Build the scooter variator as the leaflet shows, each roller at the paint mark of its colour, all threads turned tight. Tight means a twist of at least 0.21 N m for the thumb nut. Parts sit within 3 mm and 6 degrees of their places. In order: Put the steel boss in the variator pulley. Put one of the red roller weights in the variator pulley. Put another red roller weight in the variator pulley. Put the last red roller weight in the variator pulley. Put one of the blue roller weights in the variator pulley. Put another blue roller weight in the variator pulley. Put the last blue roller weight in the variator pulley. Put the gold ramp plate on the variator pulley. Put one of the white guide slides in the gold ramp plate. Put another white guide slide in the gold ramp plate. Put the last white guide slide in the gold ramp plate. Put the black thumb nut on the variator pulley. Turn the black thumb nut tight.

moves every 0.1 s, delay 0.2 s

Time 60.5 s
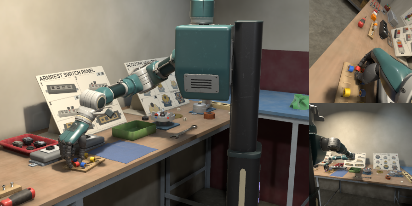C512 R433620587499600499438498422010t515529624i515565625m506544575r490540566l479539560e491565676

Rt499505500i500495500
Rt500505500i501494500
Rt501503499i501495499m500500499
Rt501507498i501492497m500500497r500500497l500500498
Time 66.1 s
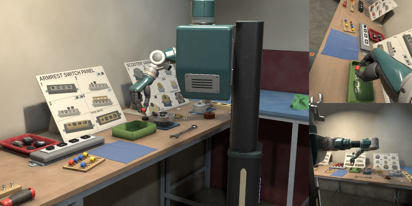C512 R487595683505600492416500445002t515534625i516559626m507544565r490541558l478541553e580524703

R533504555499505499500
R533504555499506499500
R531507553499505499500
R528511547499504499500
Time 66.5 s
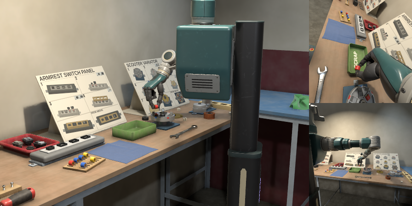C512 R503597710505599489412500453002t515534625i516559626m507544565r490541558l478541553e591523697

R519518530500503499500
R509523514
R502520503
R499513500
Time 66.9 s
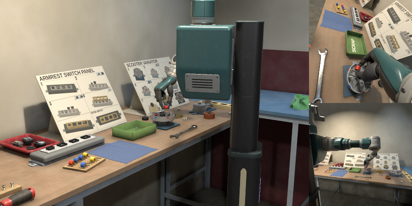C512 R511604724506599488410500457002t515534625i516559626m507544565r490541558l478541553e589524698

R500506498
hold
hold
Re502514499
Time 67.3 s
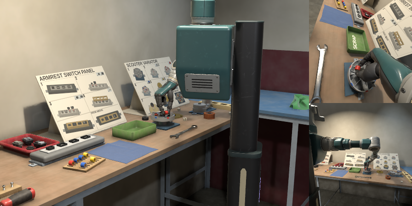C512 R511608725506599488410500457002t515534625i516559626m507544565r490541558l478541553e587524699

Re502514499
Re501512499
Re501511500
hold
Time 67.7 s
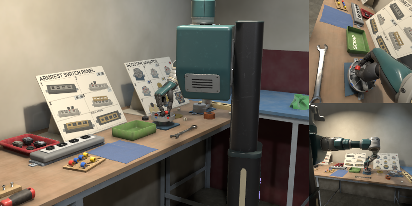C512 R511608725506599488410500457002t515534625i516559626m507544565r490541558l478541553e588525699

R500499499
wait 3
R499499499
hold
R499499498
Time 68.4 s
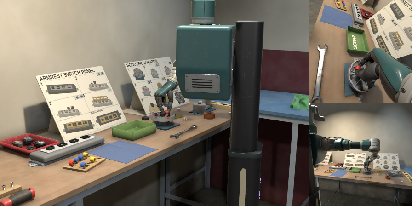C512 R511607725506599488410500457002t515534625i516559626m507544565r490541558l478541553e589528698

hold
hold
hold
R500500500499501500500
R500501501499502501500
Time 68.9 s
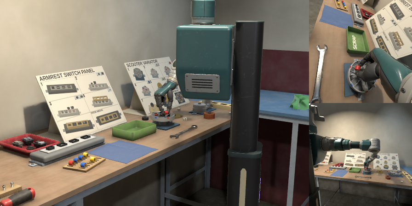C512 R511607724506599488410500457002t515534625i516559626m507544565r490541558l478541553e589527698

R500503501499503502500t502509498r500501499
R500504500
R500503499500501501500
R500503498
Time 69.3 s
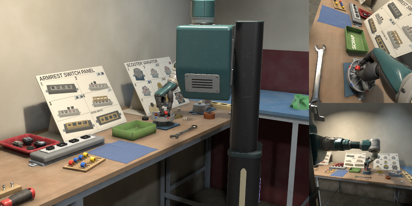C512 R511609725504599487408498460002t515534625i516559626m507544565r490542557l478541553e589528699

R500504498
R500504499
R500503499
hold
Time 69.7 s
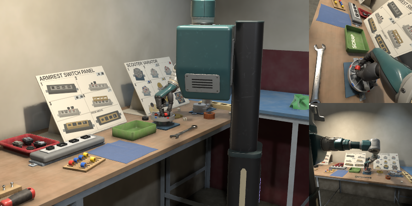C512 R511610725503599487408498460002t516534625i516559626m507544565r490542557l478541552e588528699

hold
Rt500508498i501493498r500500501
hold
R500499499
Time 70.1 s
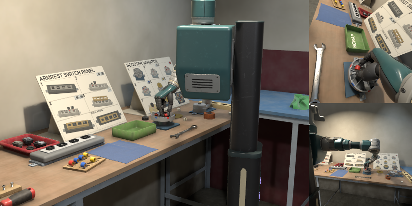C512 R511611725503599487408498460002t515534625i516559626m507544565r490542557l478541552e588528699

R500497499500499499500m500500501
R500497499500498499500
R500500499
R500502499t501507498i501493498l501500501
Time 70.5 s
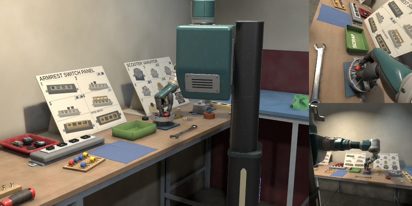C512 R511610725504599487409499459002t515535625i516559626m507544565r490542558l478541553e588528699

hold
R500500499i501494498r500500501
Rm500500501
hold
R500498499t501508497i501492497
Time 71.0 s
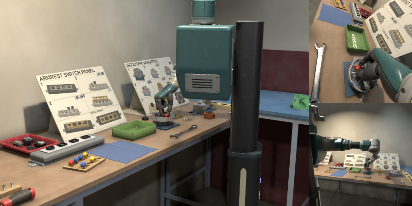C512 R511611725504599487409499459002t515535625i516560626m507544566r490542559l479541553e587528699

R500497499500501500500m500500499r500500499l500500499
R500497498500502500500
R499500498m500500498
R499502499
hold
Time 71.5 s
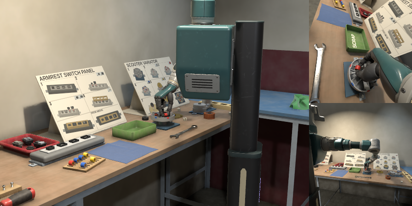C512 R511610725504599486408498460002t515535624i516559626m507544566r490542558l479541553e588528699

hold
hold
R501499498
R501497498500499501500
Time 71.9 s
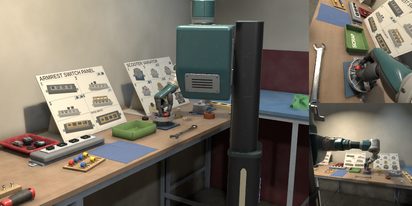C512 R510611725504599486408498460002t515535624i516559625m507544565r490542558l479541553e587528699

hold
R501500499
R501502499
hold
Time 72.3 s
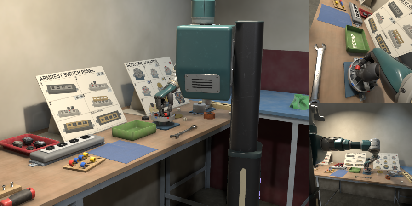C512 R511610725503599486409498459002t515535624i516559625m507544565r490542558l479541553e588528699

hold
R500499499
hold
R500498499
R499497499
R499497499500501500500
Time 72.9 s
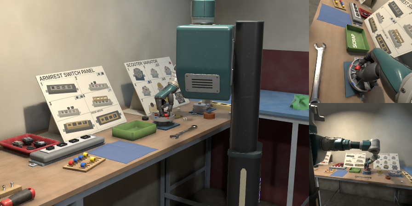C512 R511611725503599486409498459002t515535624i516559625m507544565r490542558l479541553e588528699

R499500498
R499501498
hold
hold
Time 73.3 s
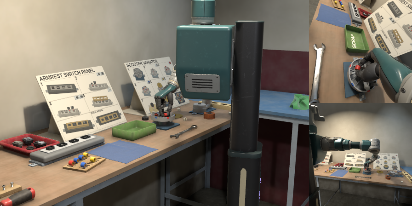C512 R511611725503599486408498460002t515535624i516559625m507544565r490542558l479541553e588528699

hold
R501500499500499500500
hold
R501500499500498500500
hold
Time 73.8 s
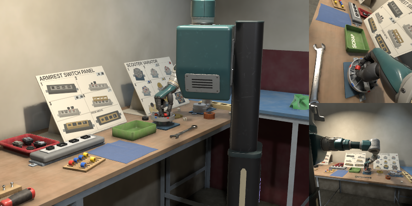C512 R511611725503599486409497460002t515535624i516559625m507544565r490542558l479541553e587528699

hold
hold
R500498498t499508498i501492498r500500499
R499497498
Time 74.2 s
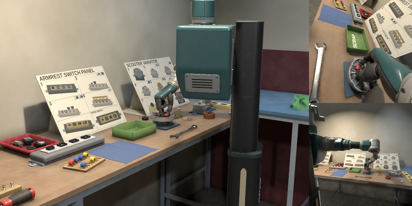C512 R511611725504599486409497458002t515535624i516559625m507544565r490542558l479541553e587528699

hold
R500500499
R500501499
hold
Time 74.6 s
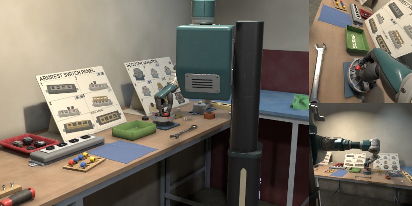C512 R510611725504599486409497458002t514535624i516559626m507544565r490542557l479541552e587528699

hold
R500499499500501500500t502508498
R500498498501504500500
R501497498501506500500
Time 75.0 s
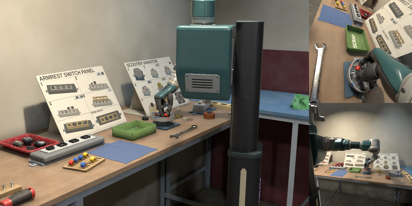C512 R511611725504599486409497458002t514535624i516559626m507544565r490542557l479541552e587528699

R501500498
R501503499
hold
hold
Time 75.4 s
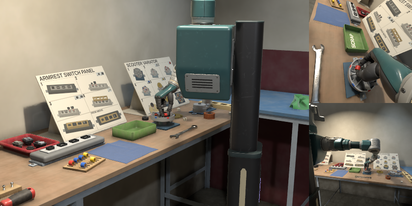C512 R511611725503599487407498464002t515535624i516559626m507544565r490542557l479541552e589528698

R500500498
hold
R500500498500500499500t501506498i501494498
Rt500502499i500498499
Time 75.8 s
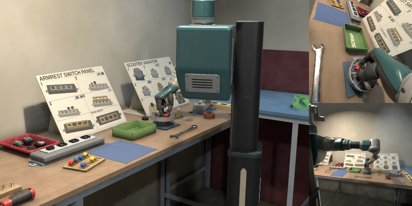C512 R511611725503599487407498464002t515535624i516559626m507544565r490542557l479541552e589528698

R500499499t500499500i500501500
R500498499t500499500
R500498499t500498500i500502500
Rt500497500i499502500
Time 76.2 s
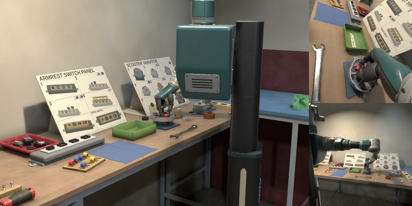C512 R511611725504599487407498463004t515533624i515560626m507544565r490542557l479541552e589528699

Rt500495500i499505500m500500502r500500501l500500501
Rt500497500m500501504r500500502l500499504
Rm500500504r500497504l500499503
R499497499t500499500i500503500m499500504r500498506l500500503
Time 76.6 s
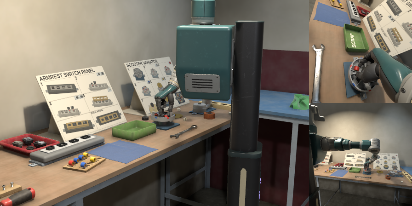C512 R511611725504599487407498464008t515530624i515563626m507544566r490542558l478541553e589528698

R499487500l500500503
R497476499r500501503l500500502
R490469489500502500500i500499500m500500502r500500502l500500502
R480469475501504500500m500500502
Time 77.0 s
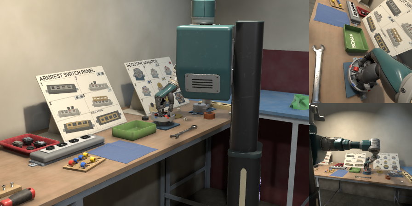C512 R511608725503599487407498464011t515529624i515566626m506544570r490540564l478540557e590527698

R470479462502507500500m500500502
R463491454502508500500m500500502l501499501
R460498451501508500500e492496506
R460500451501508500500e486497509
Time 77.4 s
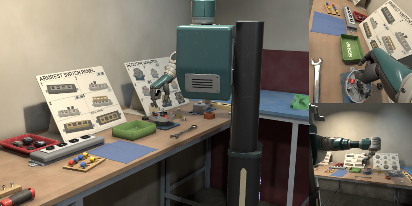C512 R501597714502599488404499470011t515529624i515565626m506544572r490540565l478540559e592524696

R460500451502509500500m500499501e480497512
R460500450502509500500
R460500450502509500500
R461500451502509500500
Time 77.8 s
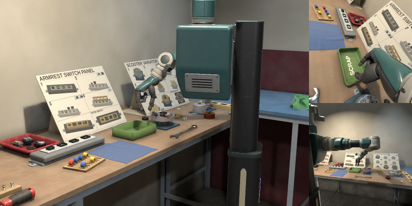C512 R485597693501599490402499482010t515529624i515565626m506544574r490540566l479539559e583523701

R462500450502509501500
R464500449502509501500
R465500447503509500500
R467499446503510500500
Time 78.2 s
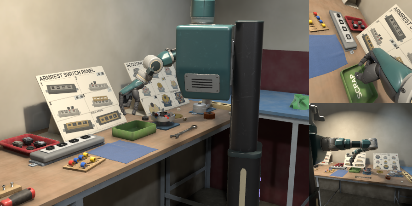C512 R469597672500600492400499493010t515529624i515565626m506543574r490540566l479539559e564526708

R469499445502510501500e429513502
R471499444502509501500e424513494
R472499443503509500500e421515487
R474500442502509500500e421517477
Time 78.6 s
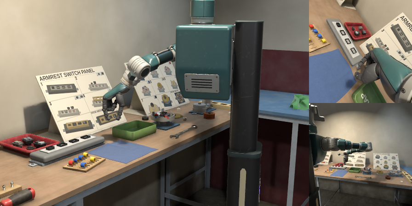C512 R455598650499600494400499506010t515529624i515565626m506543574r490540566l479539559e533532709

R475500442502509500500e423516468
R476500442502509500500e427515460
R477500441502509500500e432515452
R477500440502509500500e438513446
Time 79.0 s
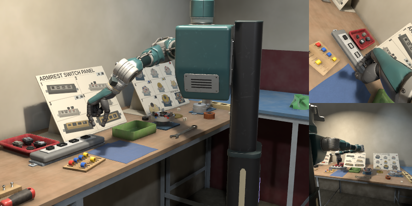C512 R444597626499600497402499519010t515529624i515565626m506543574r490540566l479539559e500539695

R477502441502509500500e446512443
R477505443502508500500e454511439
R482516452502507500500
R487525464501505500500
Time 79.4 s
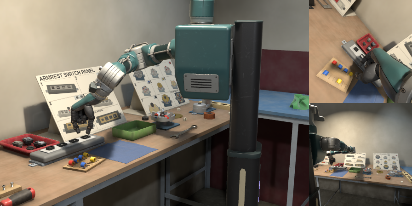C512 R435598601500600499405500532010t515529624i515565626m506543574r490540566l479539559e477544671

R494528481501503500500
R498523493
R501513499
hold
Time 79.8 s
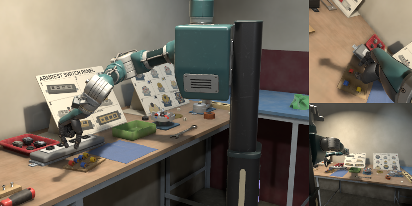C512 R430608588500600501408500539010t515529624i515565626m506543574r490540566l479539559e473551659

hold
hold
R499510499500499501500
R497519500500498501500e502506499
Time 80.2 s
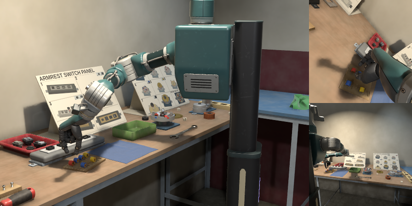C512 R430610589500600501408500538010t515529624i515565626m506543574r490540566l479539559e473552659

R498523500e502507498
R500518499
R502511498
hold
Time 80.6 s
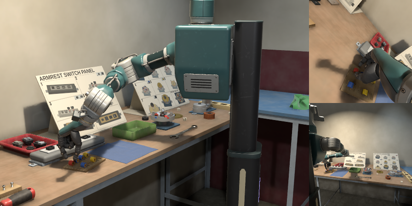C512 R429617589499600501407499537010t515529624i515565626m506543574r490540566l479539559e474555659

R500500499
hold
Rt500503500i500497500
Rt500505500i500494500
hold
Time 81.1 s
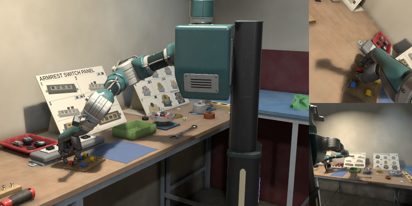C512 R429619589499600500407499537010t515529624i515564626m506543574r490540566l479539559e474556659

Rt500505500i500494500
Rt500504500i500498500
Rt501503499i501495498
Rt501507498i501492497m500500497r500501498l500500498
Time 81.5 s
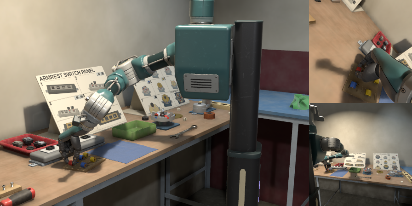C512 R429619589499600500407499537003t515533625i515559626m506543574r490540566l479539559e474555659

Rr500500497
R501498499t500509498i501492498m500500497l501500497
R501486499m500500497r500500497
R501472500t501508498m500500497r500500497l501501498
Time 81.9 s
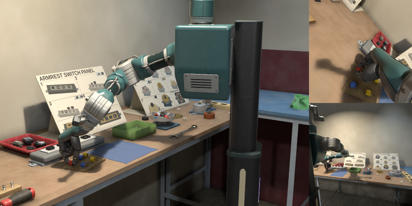C512 R429619589499600500407499537002t515533625i516558625m506543571r491540563l479539557e474555659

R503457506m500500497l500500498e497478510
R506451514501501500500m500500497r500500497l500500498e500473519
R514460532501502500500e511476533
R521477549502502499500m500500497r499501498l500501498e524484545
